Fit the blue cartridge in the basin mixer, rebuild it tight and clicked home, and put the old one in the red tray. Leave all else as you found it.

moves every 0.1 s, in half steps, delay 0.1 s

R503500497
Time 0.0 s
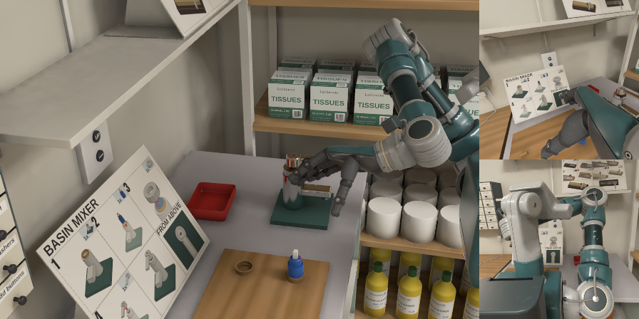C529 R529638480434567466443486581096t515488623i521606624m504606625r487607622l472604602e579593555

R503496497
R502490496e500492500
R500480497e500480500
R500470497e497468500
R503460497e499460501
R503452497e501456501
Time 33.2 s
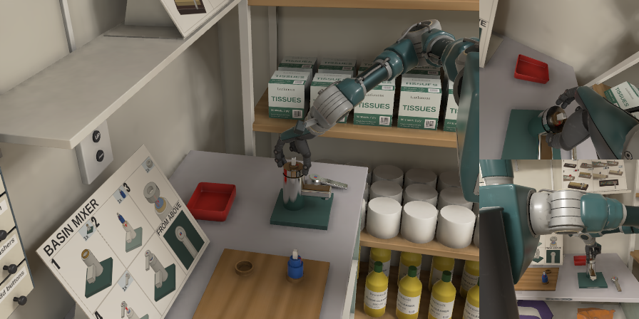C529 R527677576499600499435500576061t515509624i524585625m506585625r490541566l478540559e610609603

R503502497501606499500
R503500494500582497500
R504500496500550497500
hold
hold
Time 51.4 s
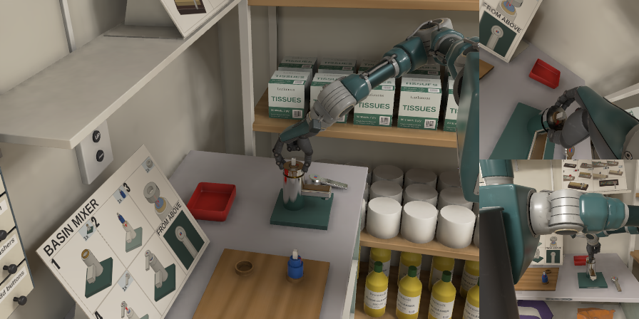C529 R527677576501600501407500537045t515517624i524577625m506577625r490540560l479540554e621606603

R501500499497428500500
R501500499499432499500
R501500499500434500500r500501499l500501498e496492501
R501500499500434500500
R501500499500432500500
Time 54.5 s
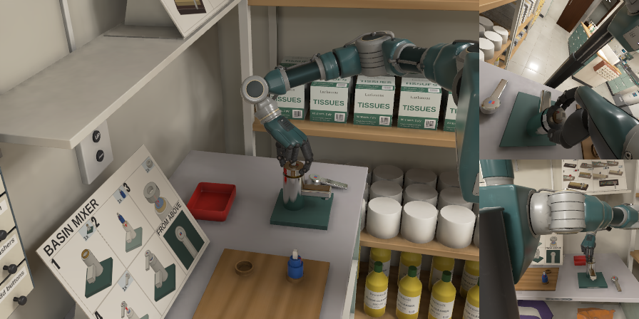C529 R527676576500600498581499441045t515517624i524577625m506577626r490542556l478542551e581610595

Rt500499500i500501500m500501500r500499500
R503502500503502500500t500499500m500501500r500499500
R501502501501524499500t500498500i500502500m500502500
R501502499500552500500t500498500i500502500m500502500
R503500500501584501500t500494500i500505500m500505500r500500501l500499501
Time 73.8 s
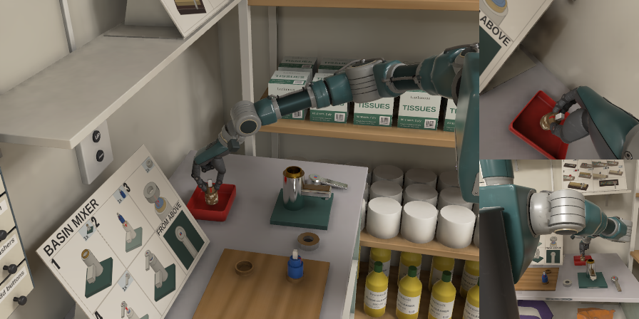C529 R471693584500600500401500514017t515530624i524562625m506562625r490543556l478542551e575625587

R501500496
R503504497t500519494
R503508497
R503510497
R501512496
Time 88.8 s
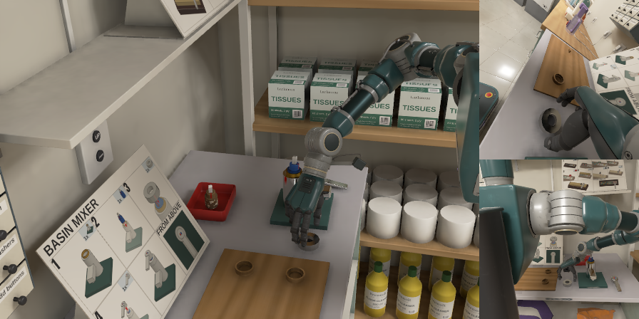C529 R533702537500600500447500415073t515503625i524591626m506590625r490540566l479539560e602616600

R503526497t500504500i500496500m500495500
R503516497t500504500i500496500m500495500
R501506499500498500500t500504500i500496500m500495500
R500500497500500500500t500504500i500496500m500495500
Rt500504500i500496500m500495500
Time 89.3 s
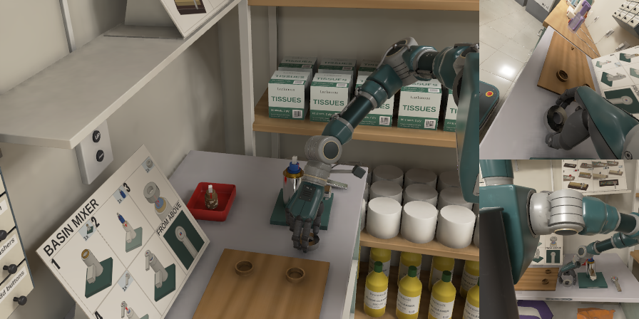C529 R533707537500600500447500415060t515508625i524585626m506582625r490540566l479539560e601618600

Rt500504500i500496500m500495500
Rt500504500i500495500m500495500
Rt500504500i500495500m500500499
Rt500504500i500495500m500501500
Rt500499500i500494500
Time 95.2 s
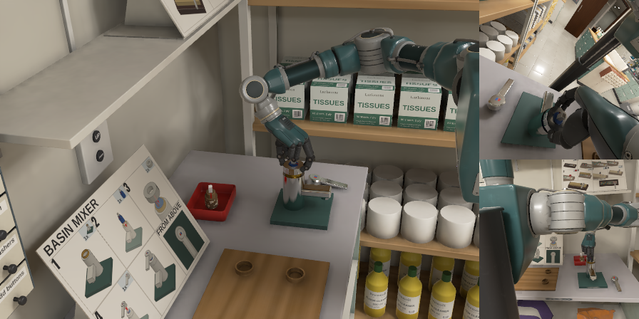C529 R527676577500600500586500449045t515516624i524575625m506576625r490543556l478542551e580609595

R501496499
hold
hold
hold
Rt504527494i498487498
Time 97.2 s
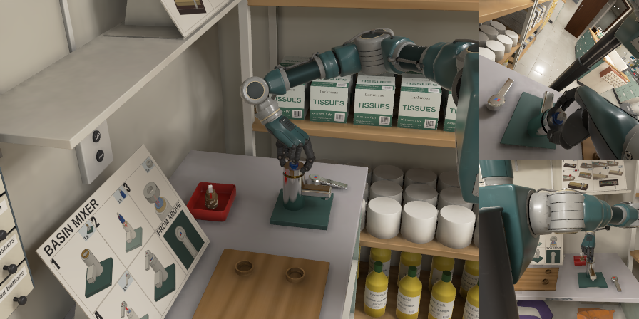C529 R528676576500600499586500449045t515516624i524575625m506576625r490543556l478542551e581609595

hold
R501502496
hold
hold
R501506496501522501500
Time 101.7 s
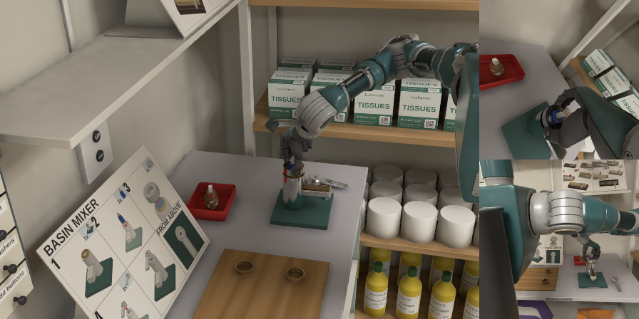C529 R529677576501600500472500596052t524515624i526580625m507583625r490543557l478542552e601615600

R500500497500394500500t495498500i499502500m500498500r500499505
R503498500500384500500t499502500i500498500m500496500l501498504
R504496499499386501500t501503500r500500502
R501498499499396501500r500500502l501499503
R501498499499410501500r500500502
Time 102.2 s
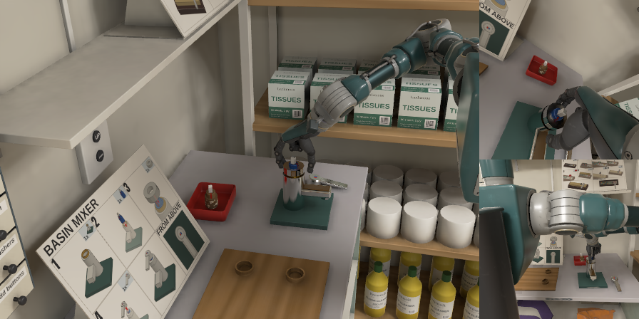C529 R529677576502600500410502543062t515508624i524585625m507585625r490540564l478539557e621607603

R500498497497422500500r500500502
R501498499497428500500i500498500l500500501
R501498499499430501500
R500498500499432501500
R501500499499430501500e479502502
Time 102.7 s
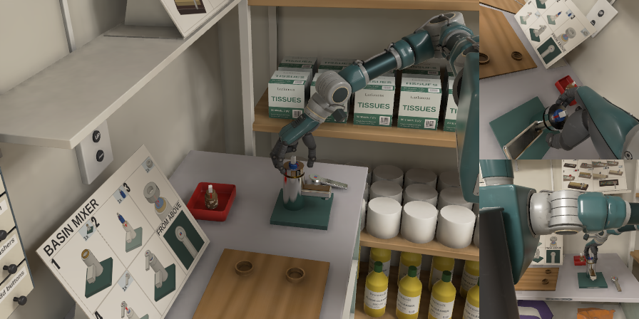C529 R529677576502600500403502476061t515509624i524585625m506585625r490540566l479539559e626603603

R503500497499426499500
R501498496499418501500m500499500
R501498496497410500500
R501500496497398500500e425518497
R501500496499386499500m500499500
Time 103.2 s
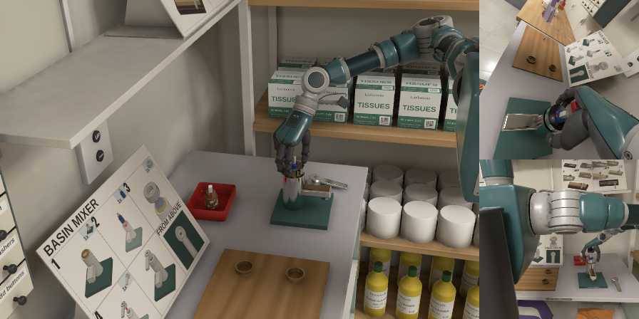C529 R529677576501600500439501421060t515509624i524584625m506585625r490540566l479539560e617606603

R499498496500378500500
R499498496500374500500
R501500496500374500500e394512472
R503500497499374499500
R501498499500388497500
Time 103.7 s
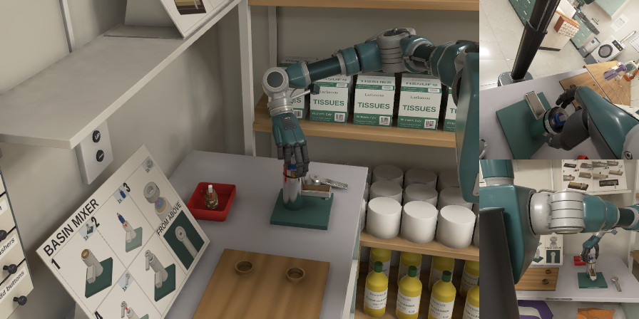C529 R528677576500600500537499407060t515509624i524584625m506584625r490540566l479539560e593611599

R501498499501410499500
R501498499503444500500
R503500500503474500500
hold
hold
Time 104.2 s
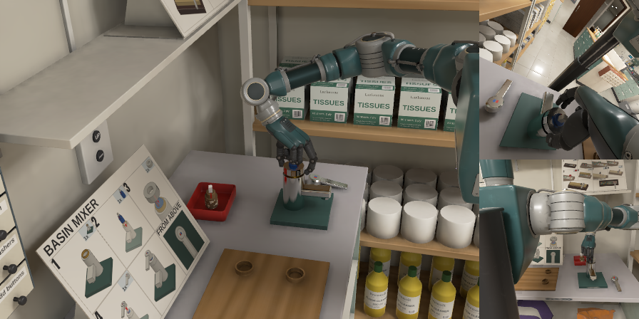C529 R528677576501600499586499449060t515509624i524584625m506584625r490540566l479539560e581611595

hold
R494498494t500504500i500496500m500497500
R491498494501502501500t500505500i500495500m500495500
R491498494t500505500i500495500m500495500
R499500496500504503500t500505500i500495500m500495500
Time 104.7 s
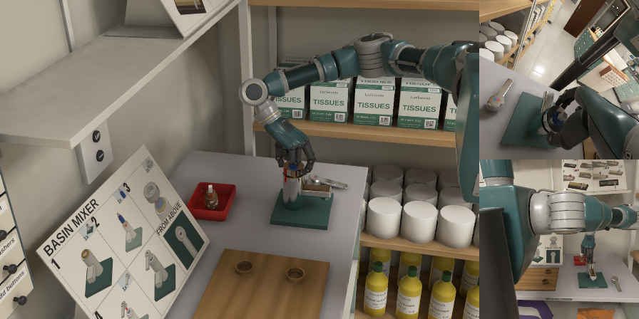C529 R527677576501600500586499448053t515512624i524580625m506581625r490540566l479539560e580611594

Rt500504500i500500501m500499500
R501498499500506500500t500504500i499500500m500501500
R501500499501522499500t501505500i499497500m500497500
R501500499500544500500t502514498i499491499m500492498r500500497l500501498e519496510
R504500499501576501500t503523495i499486498m499486497l501500497
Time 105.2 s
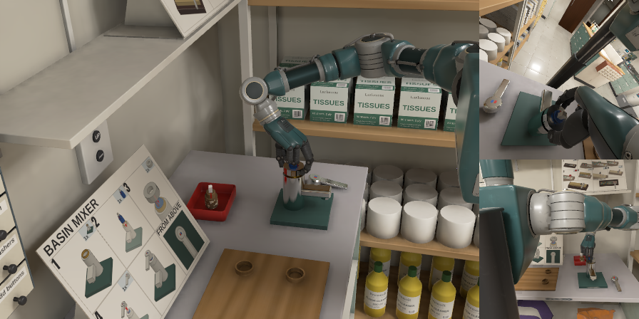C529 R527677576501600500580499439049t514516624i524580626m507580625r490540566l479539560e581611594

R504500499501602501500t504525495i499486498r500500497l501501497
R506500500501618501500t508526494i498484497m499487497r500500497l501501498
R506498500500618500500t514526494r500500497l501500498e595492528
R506498500499594501500t515525494i496485497m500489497r500500497l500500498
R507502498500566500500r500500497l500500498
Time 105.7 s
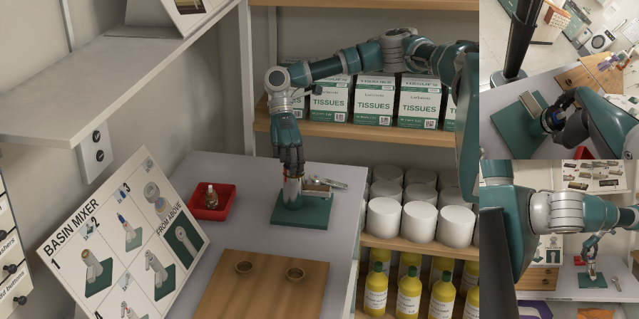C529 R527677576501600500506500400041t506519623i526576625m506575624r490540561l479540555e597610600

R501500496500480500500t518525495m500490498l500500498
R500500497t521525494r500501497l500501498
R500500497501474499500t521525494l500501498
Rt514526494m500493499
Rr499501499l500501498
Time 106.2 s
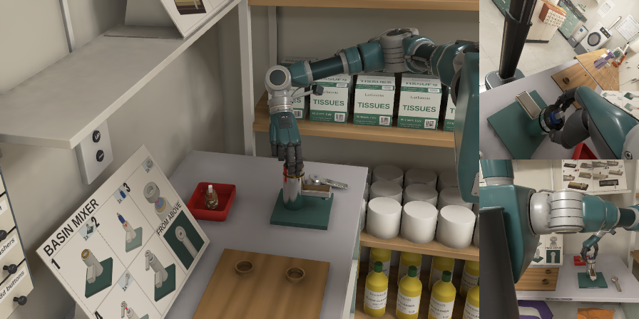C529 R526676576500600500509500400043t512518624i525577625m506574624r490541557l479541552e598611601

R508502497501498499500
R510502498501486499500
R511502500503474500500t514526493i497484497r500501499
R514502500501462499500
R516502501501450499500e463502489
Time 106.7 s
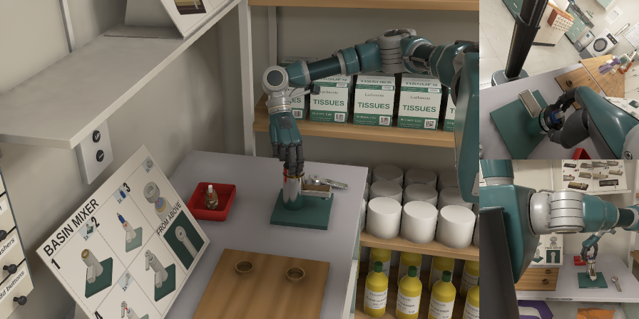C529 R526676576499600500521501402043t515518624i523578625m505573624r490542556l478542551e596611600

R518502501500434497500e450500485
R518502501503422497500t505526493i499484497r500501500e443500481
R517502503503412497500t501526494e443500478
R516504504503412497500t497526494i500485498
R514502505501416496500t493526494
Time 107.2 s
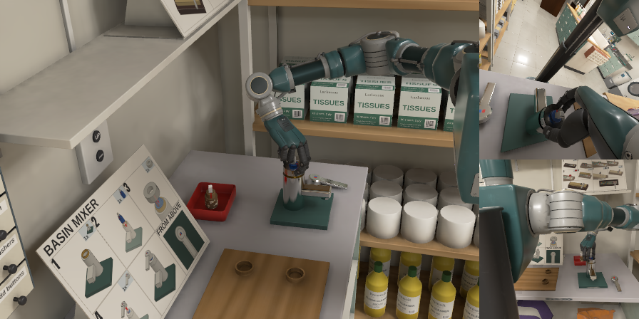C529 R526676575499600500573501432043t525517624i521577625m504573625r490543556l478542551e586611597

R511502506503426497500
R507504504503440497500
R506502503503456497500t505527494i500488498e479490490
hold
hold
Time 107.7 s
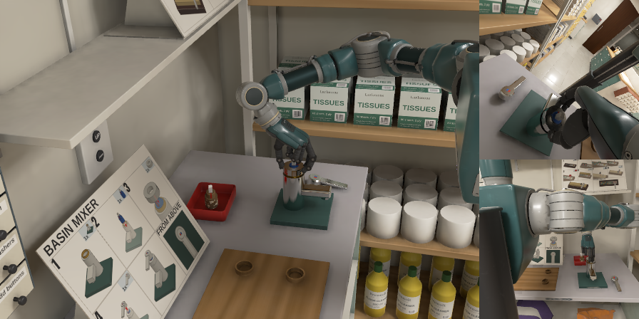C529 R527676576500600500597500476044t514516624i523576625m505575625r490543556l478542551e578610593

R507502504501498499500
hold
R506502503501500499500
R504504504501518499500
R502504507503542500500
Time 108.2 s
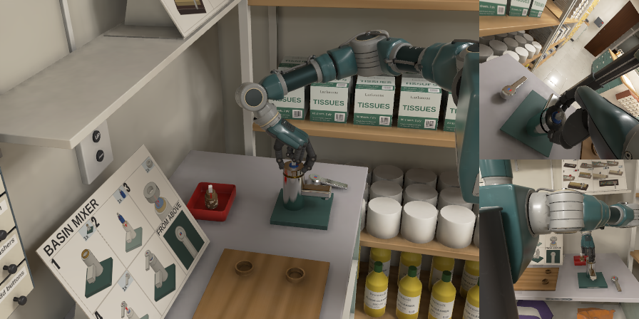C529 R527676576500600500597500477044t515516624i523576625m505575625r490543556l478542551e578609593

R503504508503574500500e527504512
R504504507501600501500e541502521
R504504507500616500500e563502527
R506504506500620500500i499487497m501489497e580500530
R507504504501620501500e592494531
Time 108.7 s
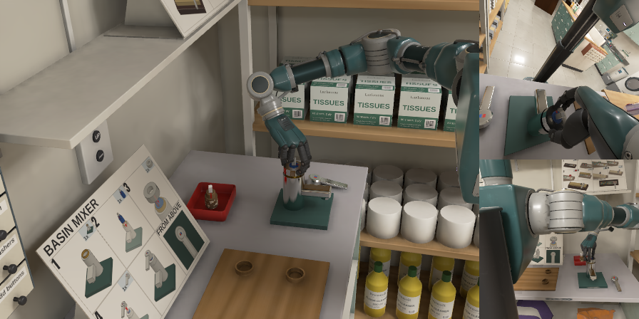C529 R527676576500600500556500417044t513518624i523577625m505576625r490543556l478542551e586610597

R509504503501620501500
R509504503501620501500
R509504503501620501500
R509504503501614501500
R510502501500608500500i498485498
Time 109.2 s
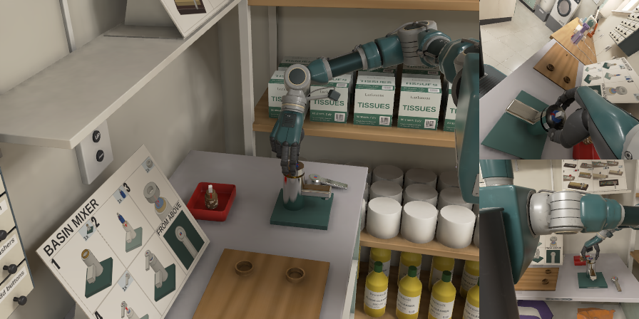C529 R527676577500600501458501409044t514519624i524578625m506577625r490543556l478542551e609608603

R508504500500596500500
R507502498501584501500
R507502496501574501500
R506502494500566500500t503523495i498483497m500487497
R504502496500562500500
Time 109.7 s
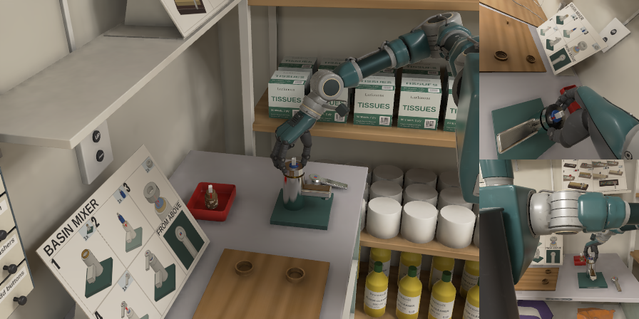C529 R527677577500600500407500463044t516519624i524579625m506577625r490543556l478542551e624603603

R504502496501562499500
R506502494501568499500
R504502496501574499500e484504502
R503502494501584501500t502524494
R501502496501596501500
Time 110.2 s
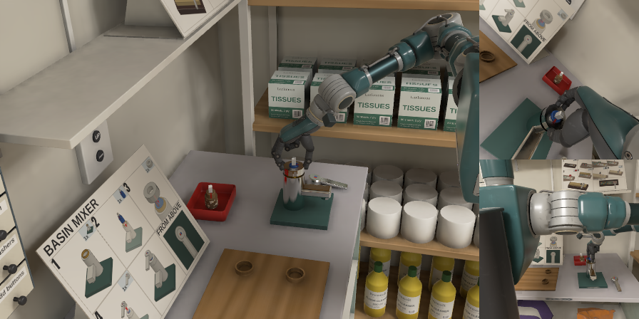C529 R528677577501600500402501521044t517518625i524578625m506576625r490543556l478542551e625604603

R500502494501606501500
R499502496501614501500e407536493
R499502496501618501500
R500502497501620499500t503526494i498487498m500490497
R500502497501608499500
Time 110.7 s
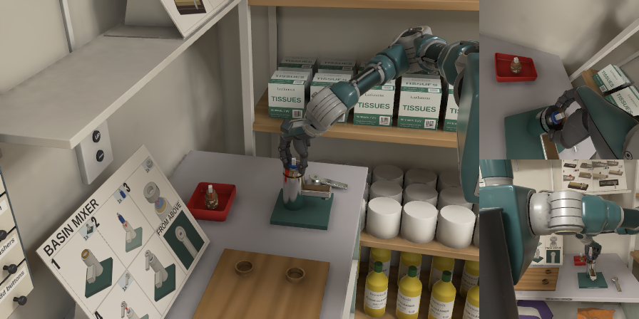C529 R528677577499600500459500591044t514517624i524576625m506575625r490543556l478542551e606611602

R500502497501588499500e429528476
R500502497501556499500
R501502499501528499500
hold
hold
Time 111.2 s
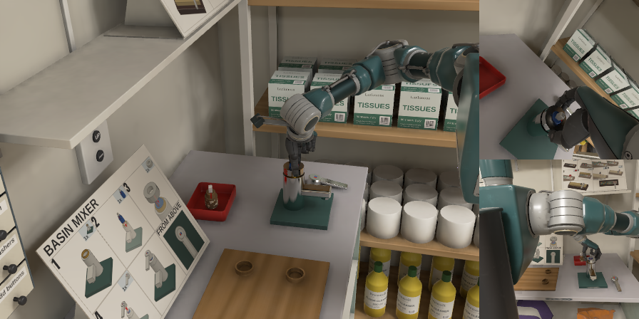C529 R528677576500600500512500599044t513517624i523576625m506575625r490543556l478542551e591617597

R501498499500500500500
hold
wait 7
R499500499t504518497i499491499m500494499
R497502500503502500500t501504500i500498500m500498500
Rt500499500i500501500m500501500
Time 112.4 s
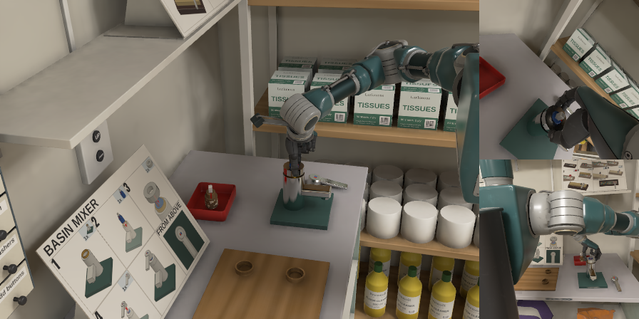C529 R528677576500600500512500599045t514517624i523576625m506576625r490543556l478542551e591617597

R497502500500498500500t500499500i500502500m500501500
R499502499500478500500t501499500i500503500m500502500
R500500497500452500500t501499500i500503500m500503500
R503498497501418499500t501495500i500506500m500507500r500499502l500499501
R504498499500392500500t501494500m501507500r500500504l500498505
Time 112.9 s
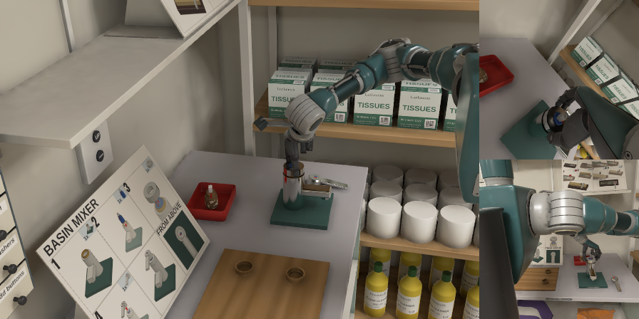C529 R527677576500600500491500600052t514513624i523580625m505579625r490543556l478542551e594617598

R504498499500378500500m501505500r500499505l500499504
R504496499501376501500t501499500m501501500r500499503l501498504
R501498499501382501500r500497504l501499504
R501498499500388500500t500502500r500498504l501499504
R501498499500402500500
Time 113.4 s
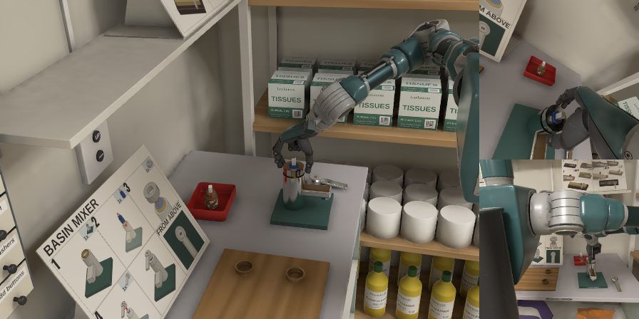C529 R528677577501600501411501546061t515508624i523584625m507584625r490540562l479539557e617608603

R501498499499414501500r500500502
R501498499499424501500r500500502l500500501
R500498500499430501500
R501498499500432500500
R500500497500432500500e486494503
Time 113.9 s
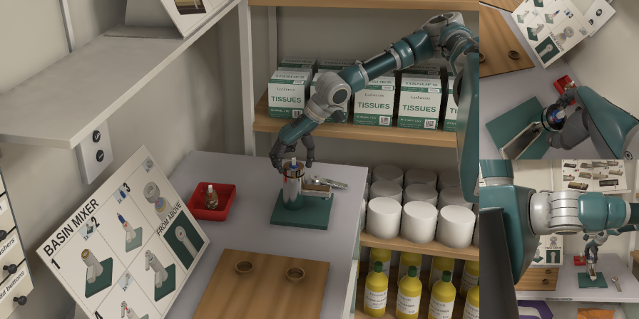C529 R528677577501600501403501478060t515509624i523584625m507584625r490540566l479539559e625604603

R500498497500430500500
R500498497500424500500
R501500496499412499500
R501500496499400499500
R500498494499390499500
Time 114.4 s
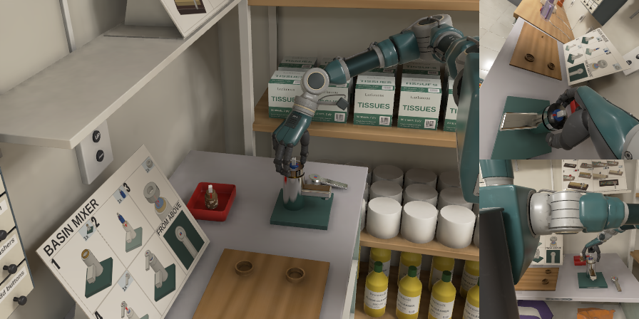C529 R528677577501600501438501422060t515509624i523585625m507584625r490540566l479539559e618604604

R501498496499382499500e401522487
R501498496499376499500
R501498496499374499500
R501500496501376499500e393510469
R500500497501380499500
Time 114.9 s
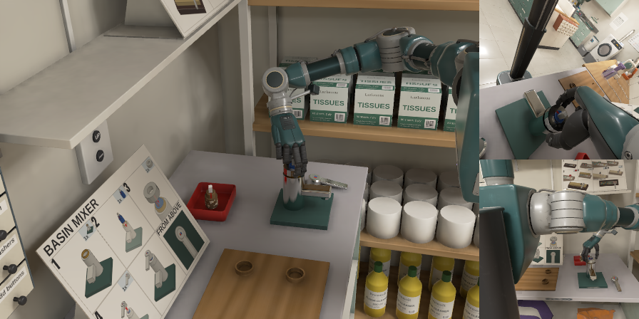C529 R527677577500600499535499406060t515509624i523585625m507584625r490540566l479539559e595610600

R501498499503398497500
R501498499503422497500
R503498500503456500500
hold
hold
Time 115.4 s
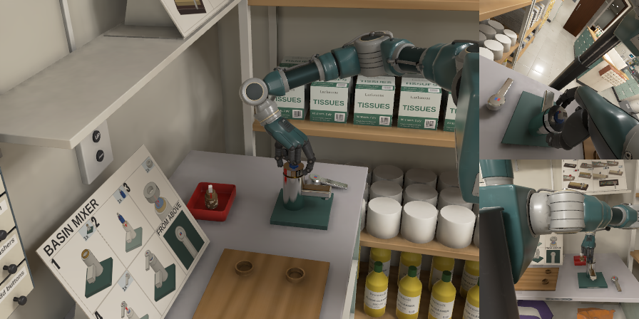C529 R527677577500600500586500449060t515509624i523584625m507584625r490540566l479539559e581610595

hold
hold
R500500494t500505500i500495500m500495500
R498498493500502500500
R500498494500504500500i500495500m500495500
Rt500504500i500499500m499500500
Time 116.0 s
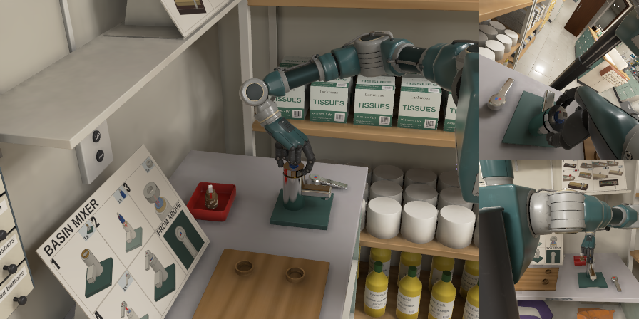C529 R527677577500600500586500448054t515513625i523581625m507581625r490540566l479539559e580610594

Rt500504500i501500500
R500500497501506501500t500504500i500501500
R501500496500522500500t500499500i500499500m500499500e507496504
R503500497500544500500t500508499i499494500m500494499r500500499l500500499
R503498497500576500500t501518497i499489499m500490498r500500497l500500497
